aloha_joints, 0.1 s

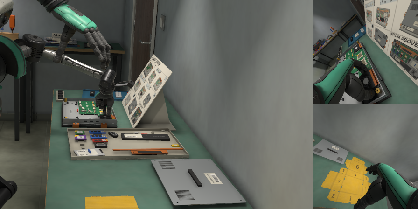R joints 8 136 41 107 121 -74 43, 438 -195 444, 0 0 -100, 100 0 0, 96, tips 15 -12 123, 21 106 124, 4 106 125, -13 107 122, -28 104 102. L joints 45 94 -54 94 56 -84 113, 374 650 39, 1 2 -100, 26 -97 -1, 57, tips 15 -10 125, 24 -82 126, 6 -82 126, -10 -42 56, -22 -42 51. Torso joints 211. Base. Camera 681 -1266 658, -5 96 -27, 99 7 8
[0.783, 1.644, -0.934, 1.634, 0.974, -1.469, 1.980, 0.59, 0.015, -0.010, 0.125, 0.024, -0.082, 0.126, 0.006, -0.082, 0.126, -0.010, -0.042, 0.056, -0.022, -0.042, 0.051, 0.132, 2.375, 0.716, 1.867, 2.119, -1.290, 0.749, 1.00, 0.015, -0.012, 0.123, 0.021, 0.106, 0.124, 0.004, 0.106, 0.125, -0.013, 0.107, 0.122, -0.028, 0.104, 0.102, 0.211, 0.000, 0.000, 0.000]

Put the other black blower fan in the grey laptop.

[0.783, 1.644, -0.934, 1.634, 0.974, -1.469, 1.980, 0.63, 0.015, -0.007, 0.125, 0.024, -0.085, 0.126, 0.006, -0.085, 0.126, -0.010, -0.042, 0.056, -0.021, -0.041, 0.052, 0.132, 2.375, 0.716, 1.867, 2.119, -1.290, 0.749, 1.00, 0.015, -0.012, 0.123, 0.021, 0.106, 0.124, 0.004, 0.106, 0.125, -0.013, 0.107, 0.122, -0.028, 0.104, 0.102, 0.211, 0.000, 0.000, 0.000]
